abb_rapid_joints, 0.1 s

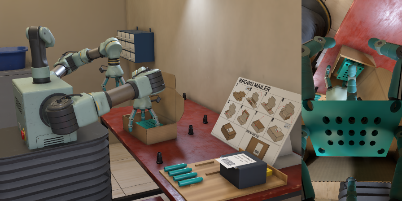R joints 101 -4 -101 76 -106 98 -15, 488 102 48, -1 0 -100, -46 -89 0, 142, tips 0 -85 145, 73 43 145, -58 33 151. L joints 105 57 -82 108 -127 136 60, 440 311 170, 0 0 -100, 55 83 0, 67, tips 0 41 144, 36 -20 144, -36 -20 144. Torso joints 182. Base. Camera -209 -1326 604, 44 86 -26, 88 -47 -3
T_ROB_R: MoveAbsJ [100.8,-3.8,-100.7,75.7,-106.4,98.2,-15.3], vmax, fine, tool0;
T_ROB_R: g_MoveTo 141.6;
T_ROB_R: Set_thumb [0.0,-85.5,145.0];
T_ROB_R: Set_index [72.5,43.3,145.3];
T_ROB_R: Set_middle [-57.7,33.1,151.1];
T_ROB_L: MoveAbsJ [105.2,56.7,-81.8,108.1,-126.5,136.1,59.5], vmax, fine, tool0;
T_ROB_L: g_MoveTo 66.9;
T_ROB_L: Set_thumb [0.0,41.4,143.6];
T_ROB_L: Set_index [36.1,-20.4,143.9];
T_ROB_L: Set_middle [-36.1,-20.4,143.7];
Set_torso [182.2];
Set_base [0.0,0.0,0.0];

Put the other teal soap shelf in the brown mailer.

T_ROB_R: MoveAbsJ [99.1,-3.7,-101.4,76.3,-107.4,96.6,-13.9], vmax, fine, tool0;
T_ROB_R: g_MoveTo 127.4;
T_ROB_R: Set_thumb [-2.0,-75.2,148.0];
T_ROB_R: Set_index [64.5,31.4,149.3];
T_ROB_R: Set_middle [-59.5,34.4,150.2];
T_ROB_L: g_MoveTo 66.5;
T_ROB_L: Set_thumb [0.0,41.2,143.6];
T_ROB_L: Set_index [36.0,-20.3,144.0];
T_ROB_L: Set_middle [-36.1,-20.2,143.7];
